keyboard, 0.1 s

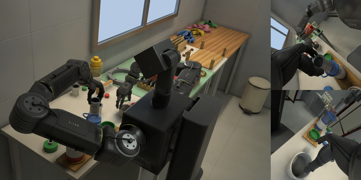R 49 837 1244, -1 100 -1, -55 -1 -83, 81, tips 13 -11 103, 20 89 105, 5 89 106, -8 34 55, -18 33 50. L -86 676 1010, 0 100 0, -60 0 -80, 43, tips 13 -10 105, 20 -67 105, 5 -66 106, -8 -35 48, -18 -34 43. Base. Camera 1736, 7 51 86, 99 -13 0

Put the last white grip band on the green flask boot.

R> d2 f5 w6 e1 L> x14
